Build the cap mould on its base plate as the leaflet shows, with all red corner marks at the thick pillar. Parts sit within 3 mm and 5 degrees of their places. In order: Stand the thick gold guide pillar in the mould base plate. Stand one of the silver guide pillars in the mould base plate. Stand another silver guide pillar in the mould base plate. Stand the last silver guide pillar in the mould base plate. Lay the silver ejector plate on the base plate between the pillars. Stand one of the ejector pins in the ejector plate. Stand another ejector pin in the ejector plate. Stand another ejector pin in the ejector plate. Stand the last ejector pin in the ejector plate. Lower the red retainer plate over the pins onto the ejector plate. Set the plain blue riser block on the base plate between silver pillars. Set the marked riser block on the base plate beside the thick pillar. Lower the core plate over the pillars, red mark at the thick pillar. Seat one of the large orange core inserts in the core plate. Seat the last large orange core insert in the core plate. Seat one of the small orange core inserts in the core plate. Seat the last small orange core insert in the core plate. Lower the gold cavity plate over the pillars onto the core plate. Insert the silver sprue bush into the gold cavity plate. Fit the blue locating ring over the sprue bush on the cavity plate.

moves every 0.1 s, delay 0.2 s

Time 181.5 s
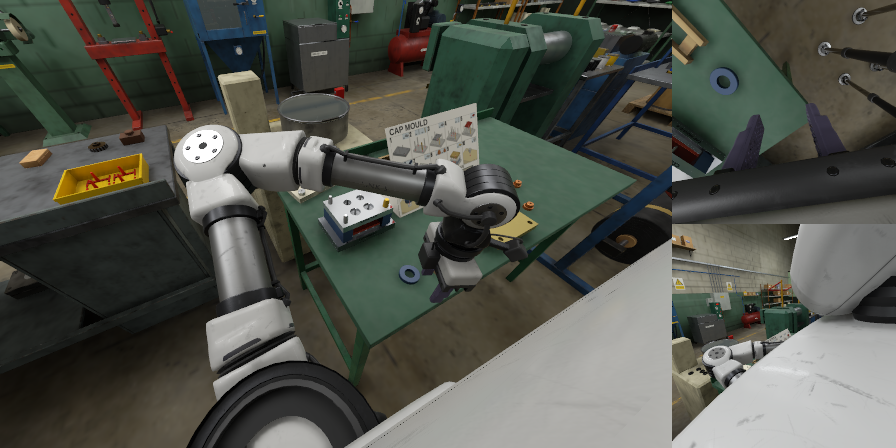C547 R549607304500600501501501400048e460548321 E474547

B493487513
B494490510
B496493507
B498495505
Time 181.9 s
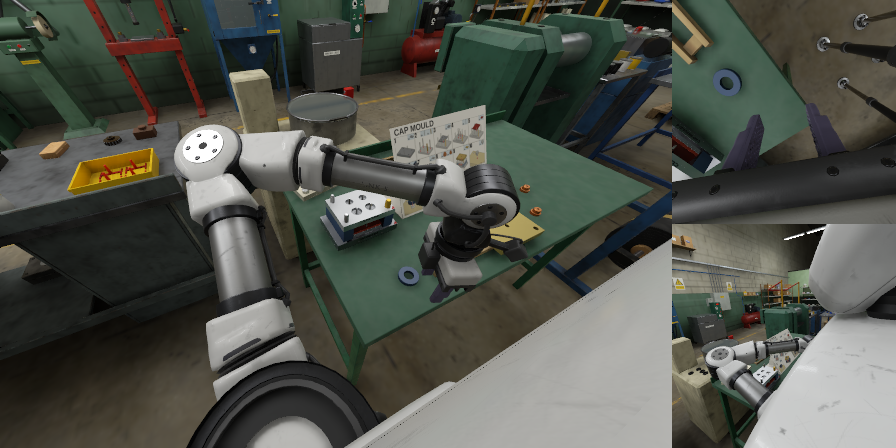C547 R549607304500600501501501400048e461548321 E474547

hold
B500498500
R500500500 B501496499
B501492500
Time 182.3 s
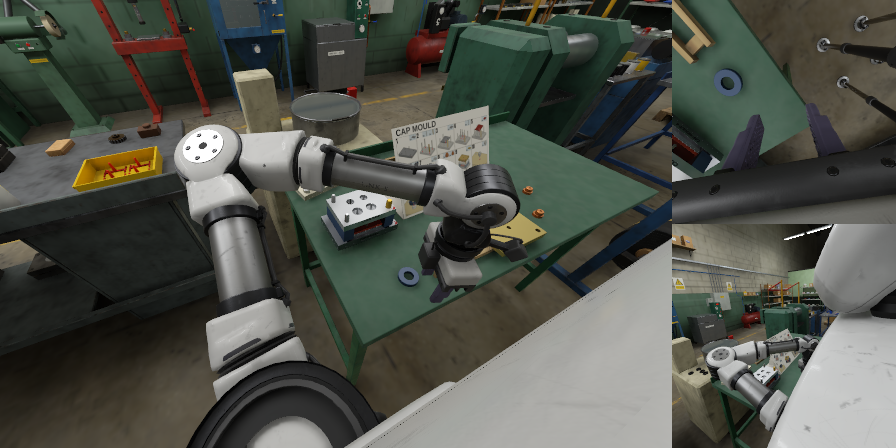C547 R549607304500600501501501400048e461548321 E474547

B502489500
B502486500
B503483500
B504480500
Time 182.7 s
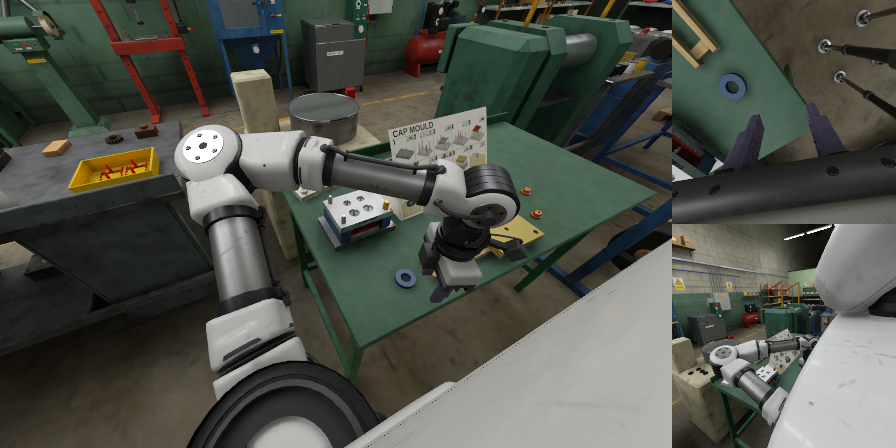C547 R550607304500600501501501400048e460548320 E474547

B505478500
B505475500
B505472500
B505470500
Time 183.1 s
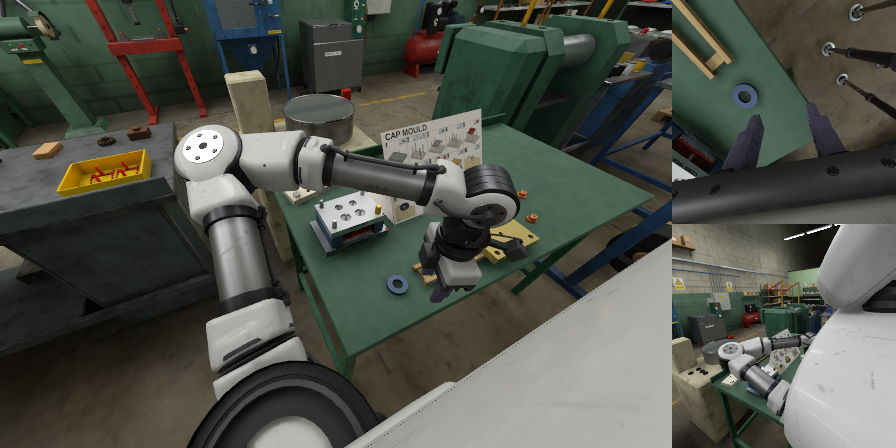C547 R550607304500600501501501400048e460548320 E474547

B506468500
B507466500
B507464500
B507462500
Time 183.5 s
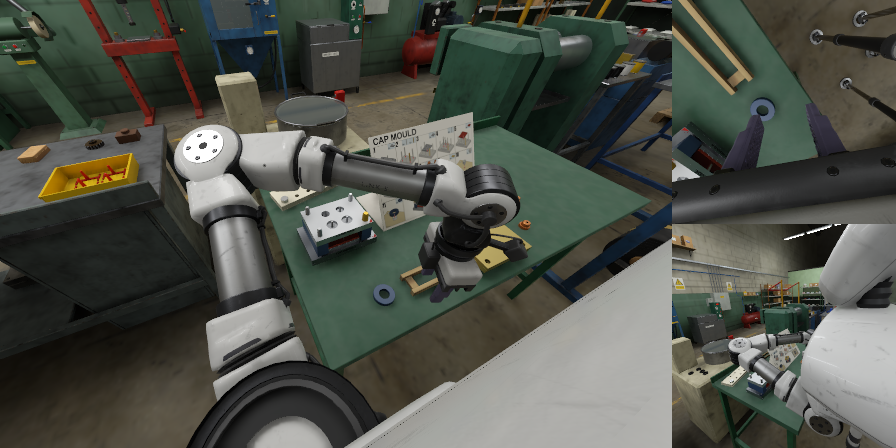C547 R550607304500600501501501400048e459548320 E474547

B508460500
B508458500
B508457500
B508455500
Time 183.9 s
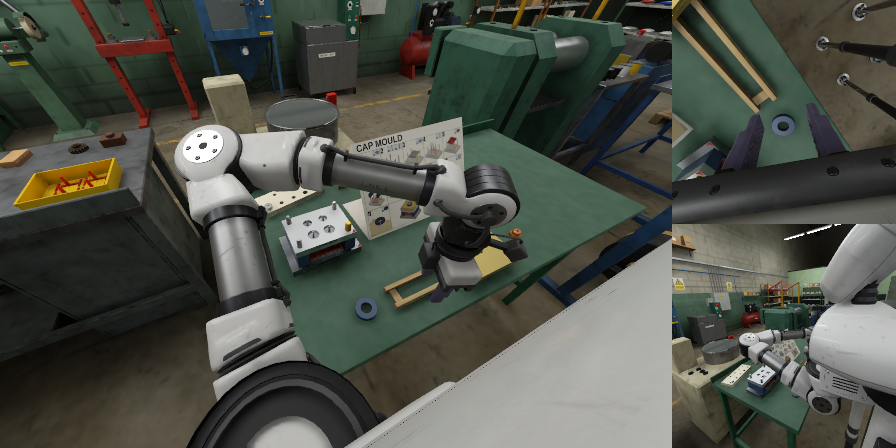C547 R550607304500600501501501400048e461548321 E474547

B509455500
B509454500
B509453500
B509453500
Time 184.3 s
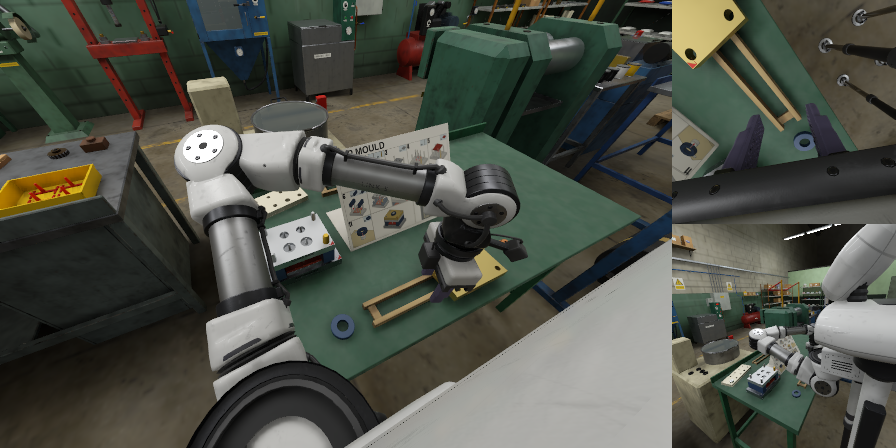C547 R549607304500600501501501400048e461548321 E474547

B509453500
B509453500
B509452500
B509453500
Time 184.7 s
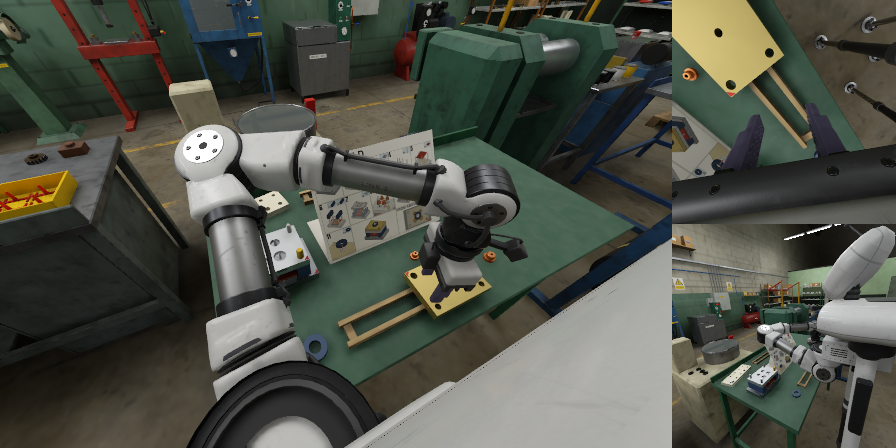C547 R550607304500600501501501400048e459548319 E474547

B509453500
B509454500
B509455500
B508457500
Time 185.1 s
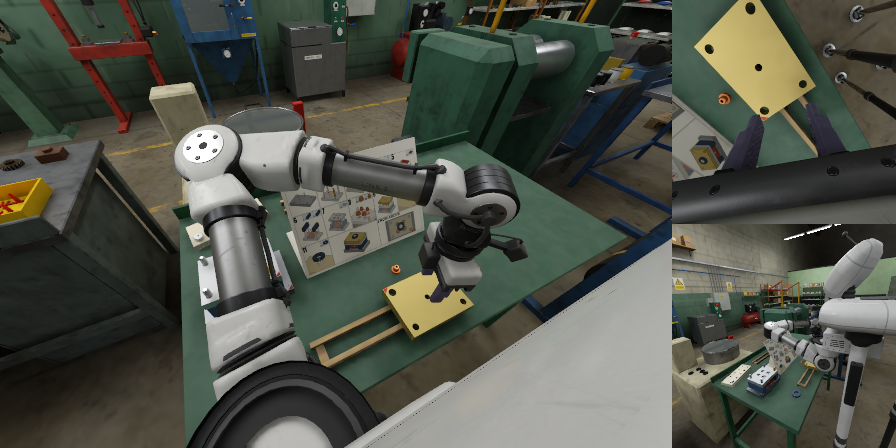C547 R549607304500600501501501400048e461548321 E474547

B508458500
B508459500
B508461500
B507463500
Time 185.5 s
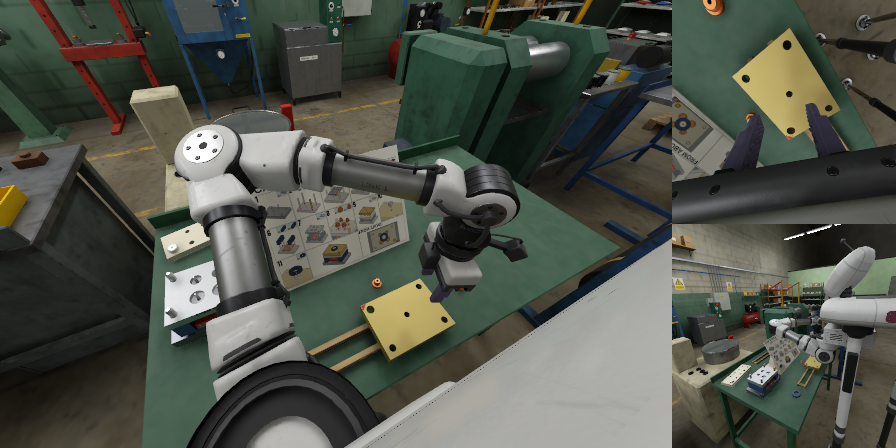C547 R549607304500600501501501400048e461548321 E474547

B506465500
B506466500
B506469500
B506471500
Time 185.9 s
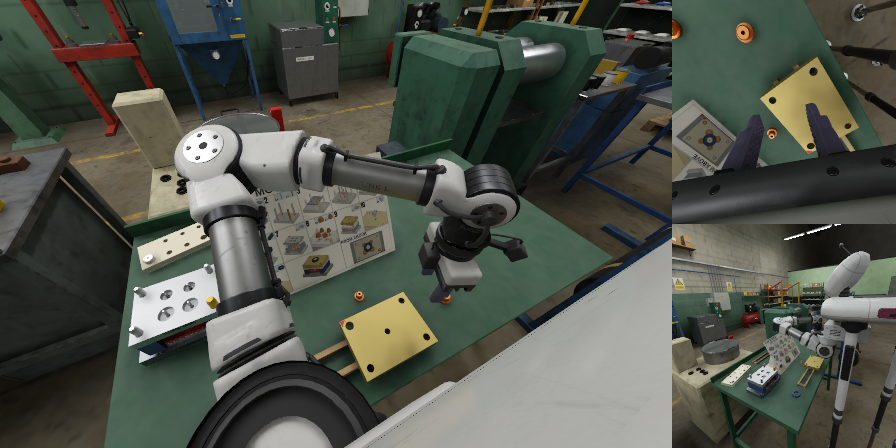C547 R549607304500600501501501400048e461548321 E474547

B505474500
B504476500
B504479500
B504482500
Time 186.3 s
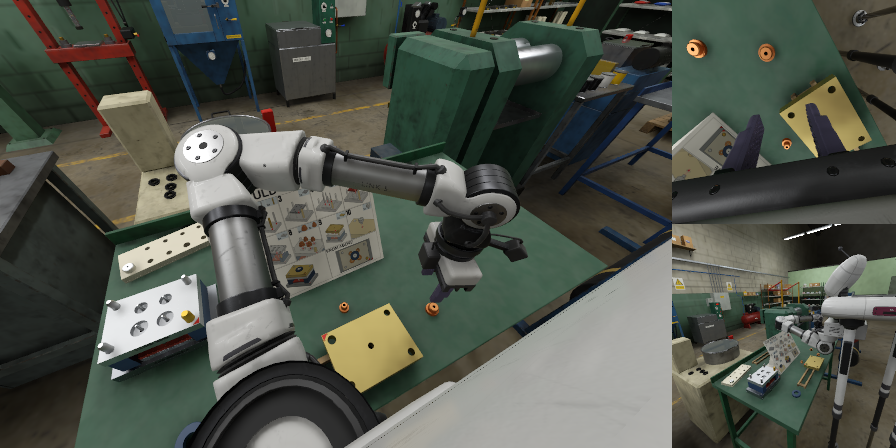C547 R549607304500600501501501400048e461548321 E474547

B503485500
B502488500
B502491500
B501494500
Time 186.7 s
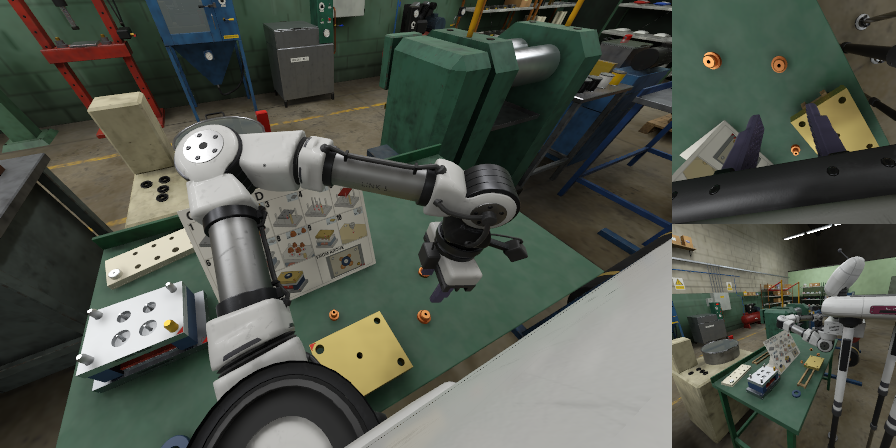C547 R549607304500600501501501400048e461548321 E474547

B501497500
hold
hold
hold
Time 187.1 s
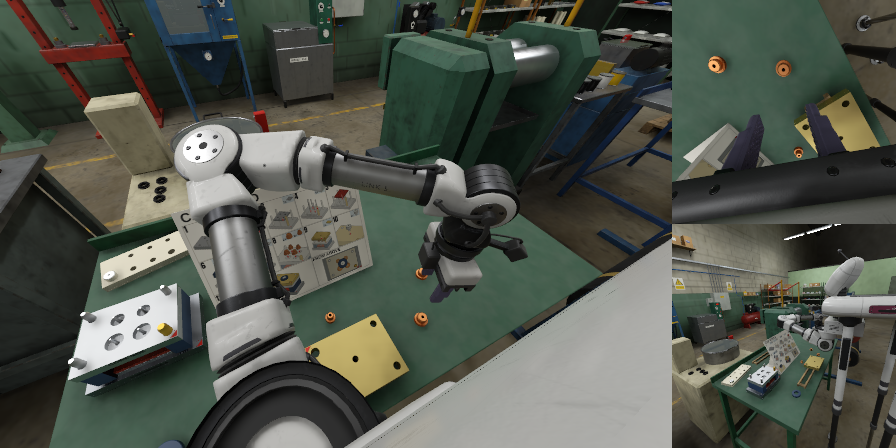C547 R549607304500600501501501400048e461548321 E474547

hold
R502512501
R505525502
R507538503
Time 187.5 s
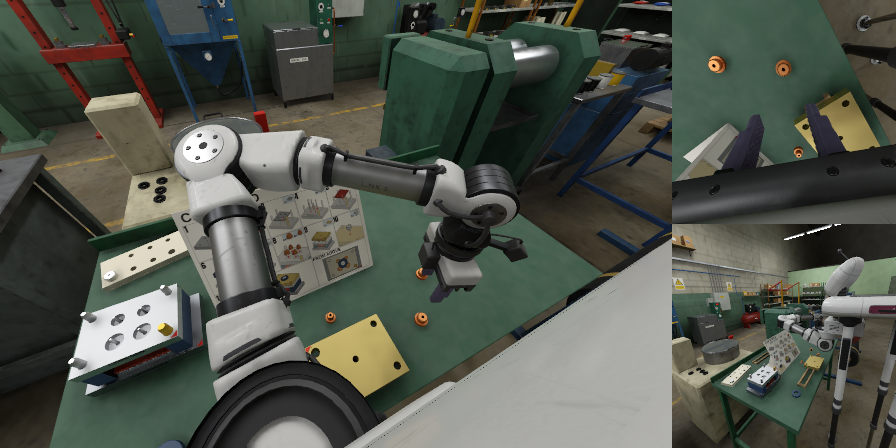C547 R550609304500600501501501400048e461548321 E474547

R509544504e511518510
R509548504e513519510
R509547503e513521510
R507540503501501500500e512519508
